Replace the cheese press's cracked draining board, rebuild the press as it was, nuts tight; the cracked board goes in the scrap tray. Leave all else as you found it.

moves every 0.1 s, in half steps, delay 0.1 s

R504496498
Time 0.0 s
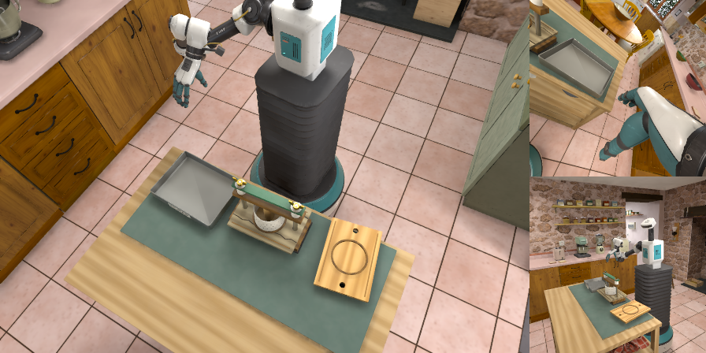C558 R427737486500600499443500418096t515488623i521606624m504606625r487607622l472604602e415743556

R504492498
R504480500e499482509
R504464500e503466512
R504450500e505452513
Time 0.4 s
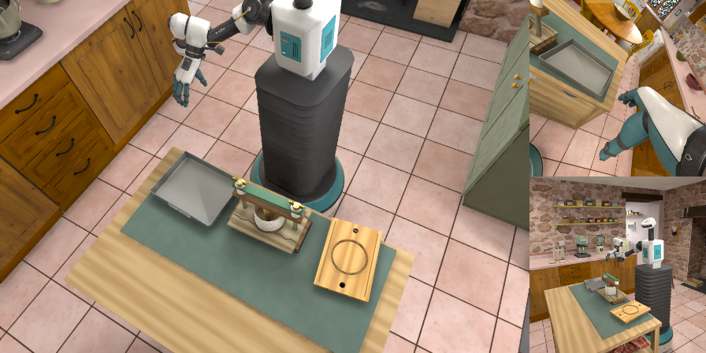C558 R427732486500600499443499418096t515488623i521606624m504606625r487607622l472604602e416740555

R504442500e505448507
R504438500e502444504
R502440499e502446506
R501444497e504448509
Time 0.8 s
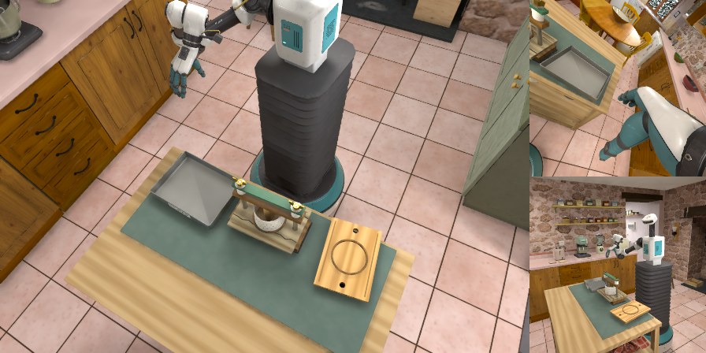C558 R427722486500600499443499418096t515488623i521606624m504606625r487607622l472604602e417730555

R503450497e505452511
R504448498e504450509
R504452498e505450511
R504450498e502450510
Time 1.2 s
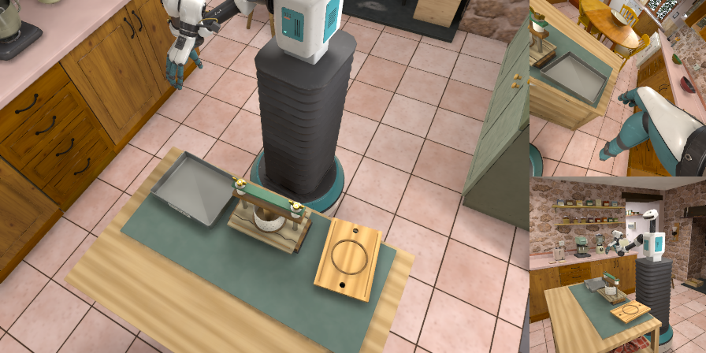C558 R427712486500600499443499418096t515488623i521606624m504606625r487607622l472604602e418721555

R504452498e502452510
R504458498e502454516
R504472498e503464518
hold
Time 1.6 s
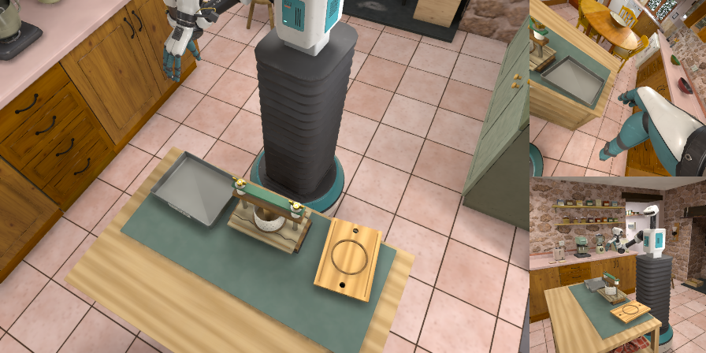C558 R427704486500600499443500418096t515488623i521606624m504606625r487607622l472604602e419713556

hold
R502498499
hold
hold
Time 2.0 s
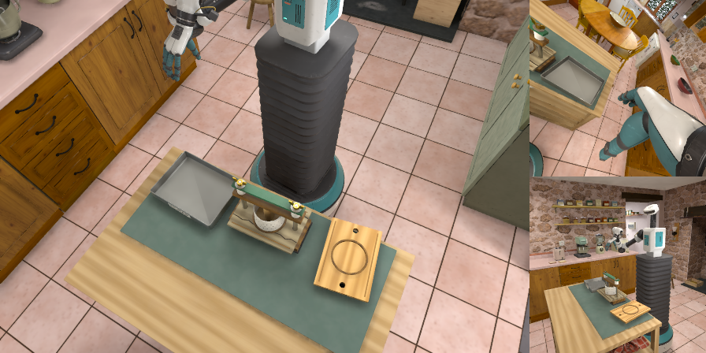C558 R427704486500600499443500418096t515488623i521606624m504606625r487607622l472604602e419712556

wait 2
R504496498
R504496498499502498500
R506498498
R506498500498502496500
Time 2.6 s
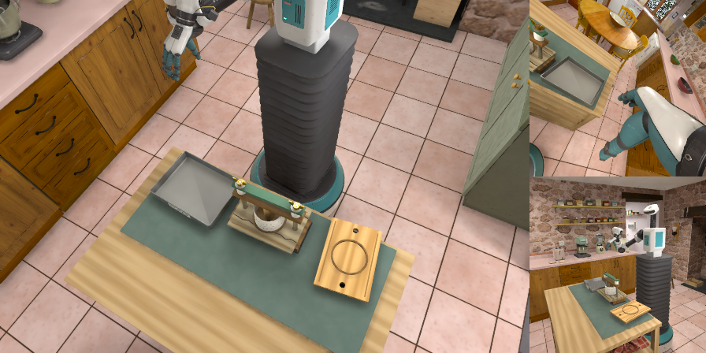C558 R427705486501600499442500419096t515488623i521606624m504606625r487607622l472604602e419712556

R506500500498504494500
R506500500497504493500
R508500499496506491500
R510500498498506490500
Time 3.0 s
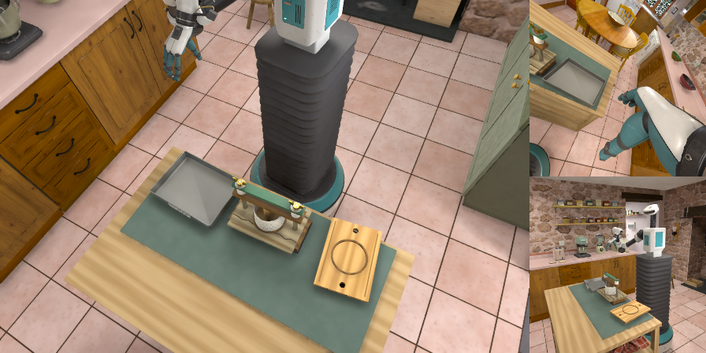C558 R428705486506600497440501420096t515488623i521606624m504606625r487607622l472604602e419712558

R510500498497508488500
R512502497497508486500
R513504499496510484500
R512504502498510484500
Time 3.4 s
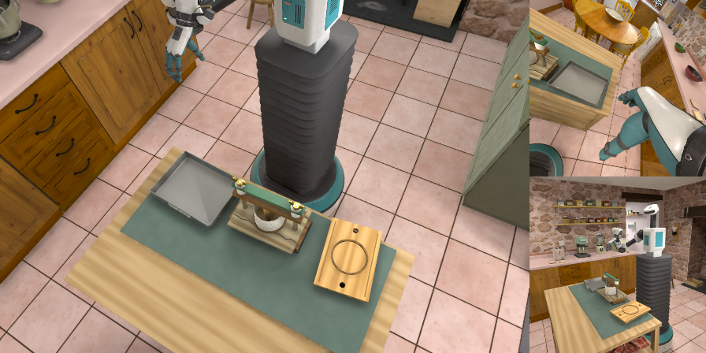C558 R430706485515599494436505424096t515488623i521606624m504606625r487607622l472604602e419712560

R515504505498512484500
R516506507499512481500
R518508508500514478500
R517508510501514476500
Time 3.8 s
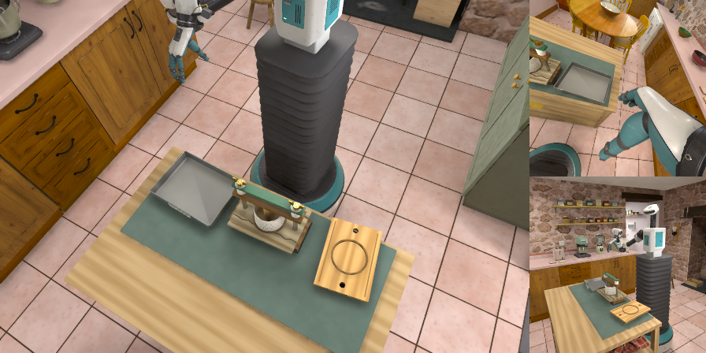C558 R433708487529595491430514430096t515488623i521606624m504606625r487607622l472604602e419711564

R520510511503516475500
R519510516505518474500
R523512519506518474500
R524512522508520471500
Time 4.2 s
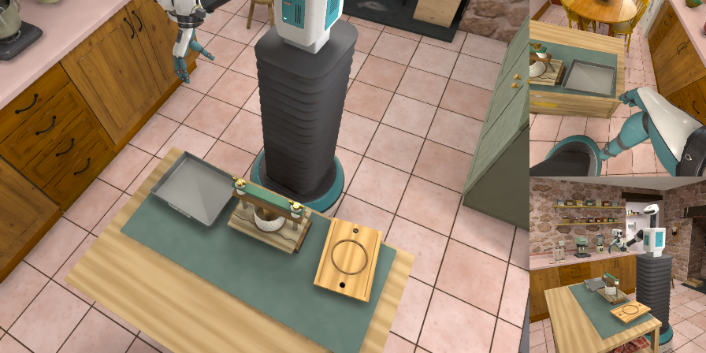C558 R437710490542590490427527438096t515488623i521606624m504606625r487607622l472604602e419710569

R526512526511522469500
R527510528513524469500
R527510530514526466500
R528508532516528465500
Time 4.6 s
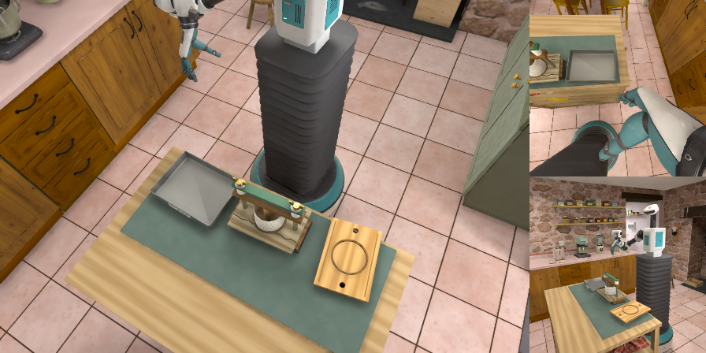C558 R442713496559580488426548453096t515488623i521606624m504606625r487607622l472604602e419707577

R529508534520528464500
R530504531522530465500
R528502532524532464500
R528500532527536465500
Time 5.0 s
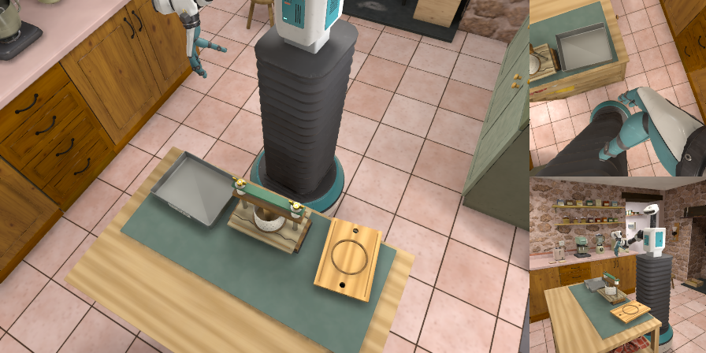C558 R449714503576563484434573480096t515488623i521606624m504606625r487607622l472604602e419702584

R528498532529538464500
R529494529530538464500
R527492530535540464500
R527490528539542464500
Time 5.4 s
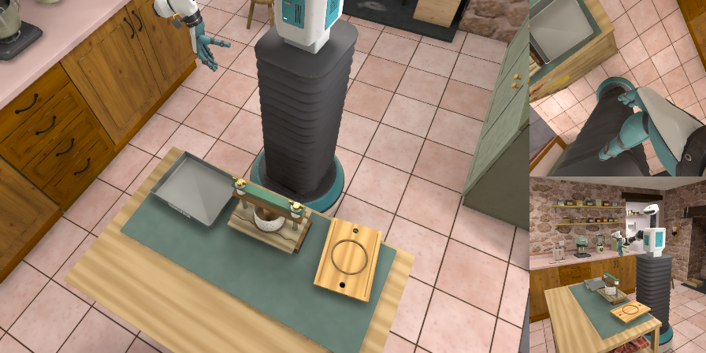C558 R453713509583550475450586509096t515488623i521606624m504606625r487607622l472604602e418693592

R525488524542544465500
R524484522546546466500e498456520
R522482521549546467500e497444519
R521482519552546468500e497444514
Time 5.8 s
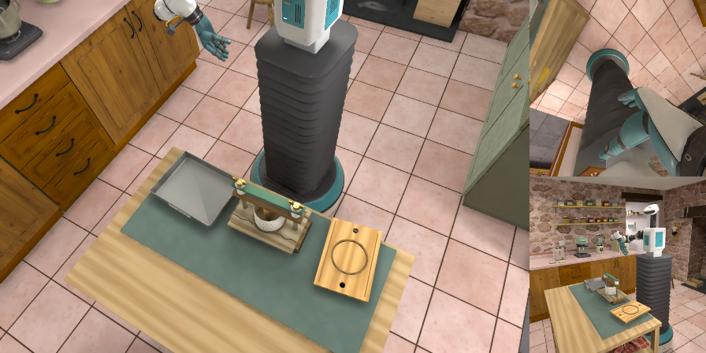C558 R458710515583539461484584551096t515488623i521606624m504606625r487607622l472604602e418684596

R519482516556548468500e498446512
R521480513561548469500e499448509
R517478510563548470500
R516478507566548471500
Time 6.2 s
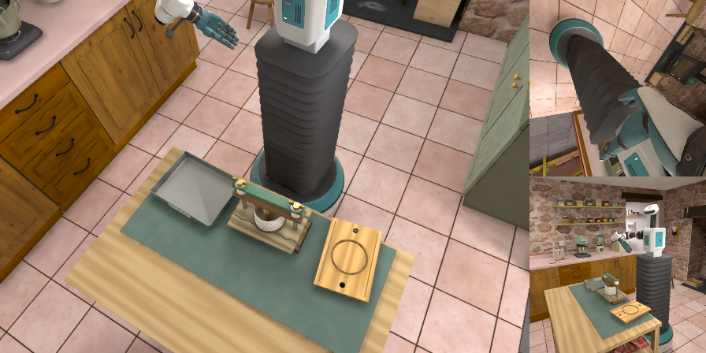C558 R461706518577541451522556580096t515488623i521606624m504606625r487607622l472604602e417672598

R514478503569548474500
R513478501576548473500
R514478497578546474500
R512478493581544475500
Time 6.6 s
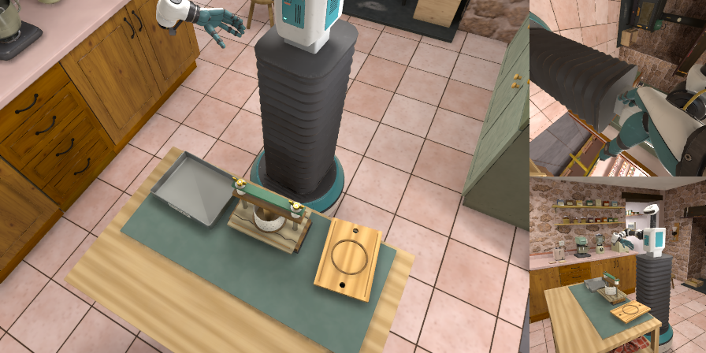C558 R464703519569554451555505583096t515488623i521606624m504606625r487607622l472604602e416661595

R511478489585544476500
R510478487588542477500
R510480483590540476500
R510482477594540476500
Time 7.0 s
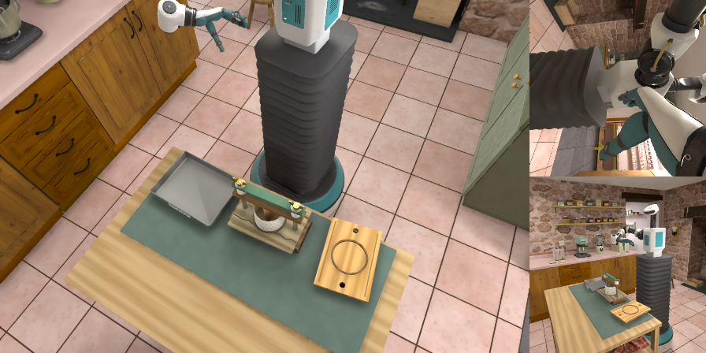C558 R465700517567567467571458557096t515488623i521606624m504606625r487607622l472604602e415651588

R508482471595538474500
R508480466596536471500
R506476463597534467500
R504468457594534459500
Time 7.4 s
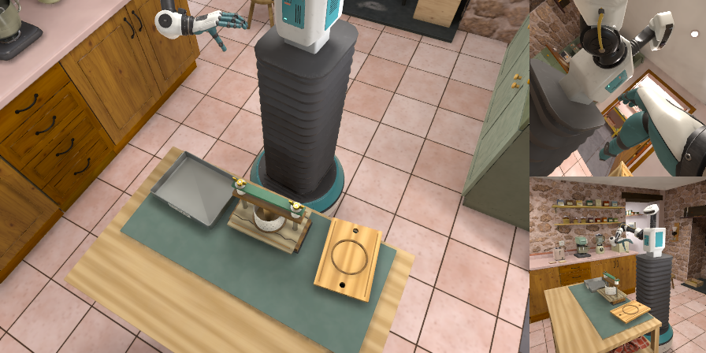C558 R466696511577564498563423490096t515488623i521606624m504606625r487607622l472604602e413644578

R497458451590534450500
R486448450585534439500
R471442449579532429500
R456442451571530421500
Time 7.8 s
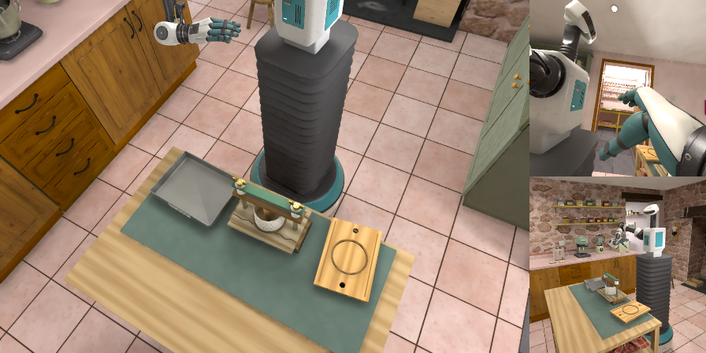C558 R464686503595531506528425441096t515488623i521606624m504606625r487607622l472604602e412646575

R440446453565526417500
R423456454558524416500
R401470454553530420500
R387486451545542441500
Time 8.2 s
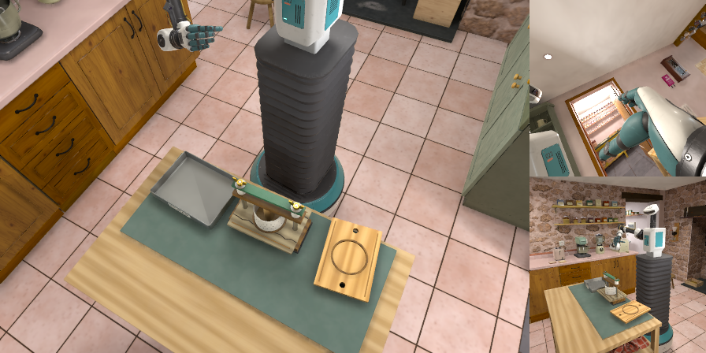C558 R449676493596476490479455413096t515488623i521606624m504606625r487607622l472604602e411652579

R395500455531548476500
R412506460519548509500
R424508462512546530500
R424508462512546534500
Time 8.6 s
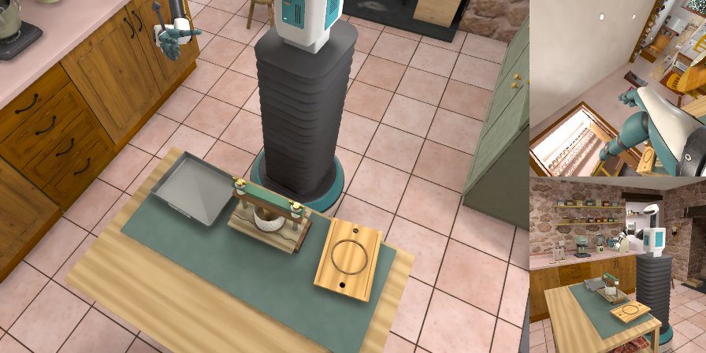C558 R430677484587477457451470418096t515488623i521606624m504606625r487607622l472604602e415663593

R418508464512548534500
R411508467512548530500
R409508473514546524500
R406510476515546520500
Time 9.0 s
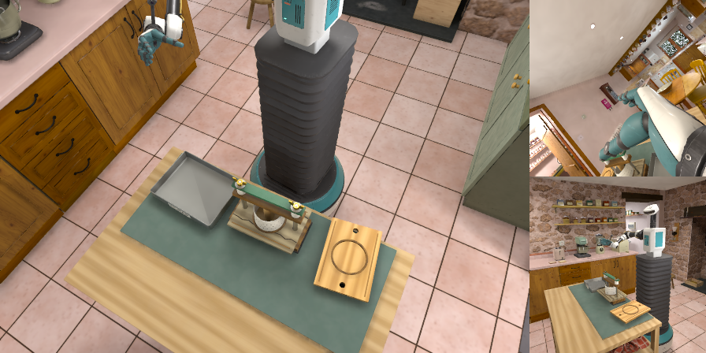C558 R409681476569500428432465435096t515488623i521606624m504606625r487607622l472604602e419676599

R405510479515546515500
R406512482515544511500
R410514485518542506500
R412516486519540503500
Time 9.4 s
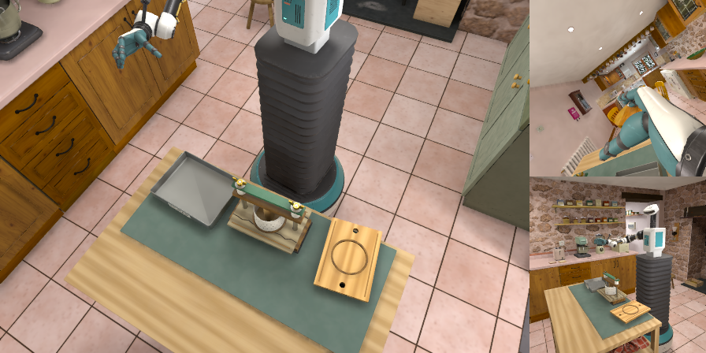C558 R392684473548512413420465451096t515488623i521606624m504606625r487607622l472604602e422692599

R415518487519538499500
R421520487518534497500
R430524488519532494500
R438524486520530492500
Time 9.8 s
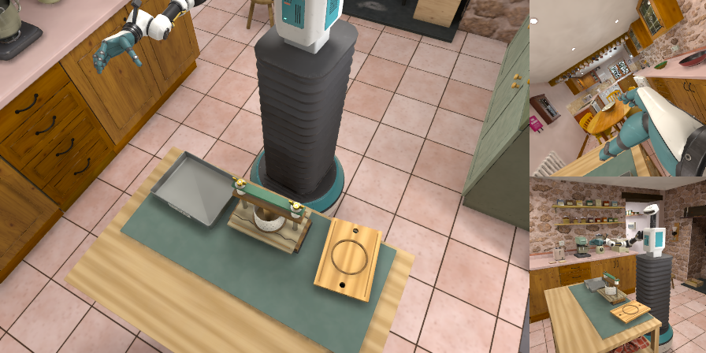C558 R375688471527522406410472467096t515488623i521606624m504606625r487607622l472604602e424706591

R448526485521526487500
R459526480520522485500
R467528477520518485500
R477526475521514483500
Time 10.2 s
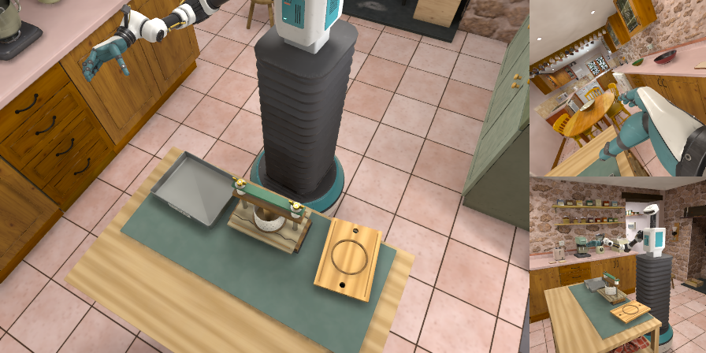C558 R365694468515533407404484478096t515488623i521606624m504606625r487607622l472604602e425717578

R486524471521510483500
R498520468520508481500
R507520465522504480500
R517516463522502480500
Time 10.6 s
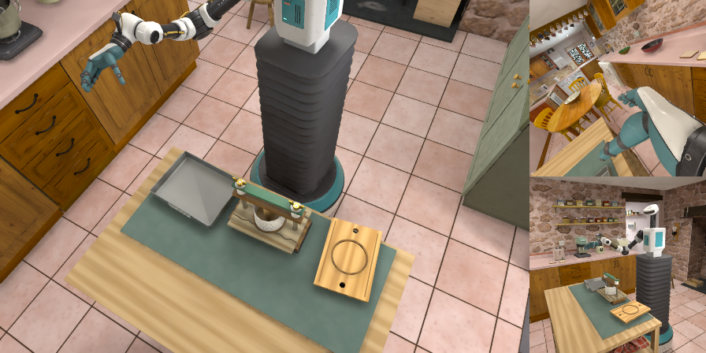C558 R364701461516545412402502483096t515488623i521606624m504606625r487607622l472604602e426722562

R523514460523500482500
R527512461524498484500
R527514461527498487500
R522520465530502494500
